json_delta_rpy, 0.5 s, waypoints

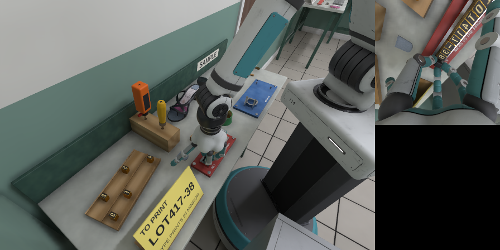R 447 -14 851, -7 -6 -100, -37 93 -3, 14, tips 0 -15 148, 110 -36 132, 9 13 147, -9 11 147, -111 -36 131. Base. Camera 619 338 1379, -19 -68 -71, -97 23 4

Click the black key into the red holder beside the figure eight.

{"arm": {"position": {"x": 0.0, "y": 0.3, "z": 2.1}, "thumb": {"thumb_x": 0.0, "thumb_y": -1.4, "thumb_z": -0.2}, "index": {"index_x": -3.0, "index_y": 1.4, "index_z": 2.4}, "middle": {"middle_x": 0.0, "middle_y": 1.1, "middle_z": 0.1}, "ring": {"ring_x": -0.1, "ring_y": 0.9, "ring_z": 0.0}, "little": {"little_x": 1.2, "little_y": 0.8, "little_z": 1.3}}, "base": {"forward": 0.1, "left": -0.2, "turn_left": 0.0}}
